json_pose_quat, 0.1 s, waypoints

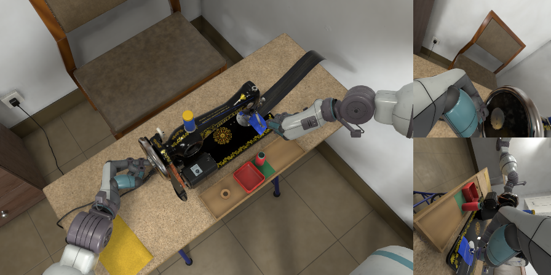R 604 -366 851, 70 1 -71, 2 100 3, 0, tips 21 46 153, 25 70 155, 9 55 92. L 718 30 871, -2 -93 -38, -95 -10 30, 0, tips 30 -54 100, 28 -50 149, 8 -54 93. Base. Camera 324 61 1800, 35 -21 -91, -59 -81 -3
{"right": {"position": [0.604, -0.366, 0.851], "rotation": [0.380, 0.014, 0.925, 0.009], "gripper": 0.000, "thumb": [0.021, 0.046, 0.153], "index": [0.025, 0.070, 0.155], "middle": [0.009, 0.055, 0.092]}, "left": {"position": [0.718, 0.030, 0.871], "rotation": [0.457, 0.670, -0.490, 0.319], "gripper": 0.000, "thumb": [0.030, -0.054, 0.100], "index": [0.028, -0.050, 0.149], "middle": [0.008, -0.054, 0.093]}, "base": [0.000, 0.000, 0.000]}

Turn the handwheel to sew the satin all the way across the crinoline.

{"right": {"position": [0.603, -0.367, 0.852], "rotation": [0.378, 0.015, 0.926, 0.009], "thumb": [0.022, 0.047, 0.153], "index": [0.024, 0.069, 0.154], "middle": [0.009, 0.055, 0.093]}, "left": {"position": [0.686, 0.022, 0.865], "rotation": [0.455, 0.670, -0.490, 0.323], "thumb": [0.030, -0.055, 0.099], "index": [0.027, -0.051, 0.150]}, "base": [0.000, 0.000, 0.001]}
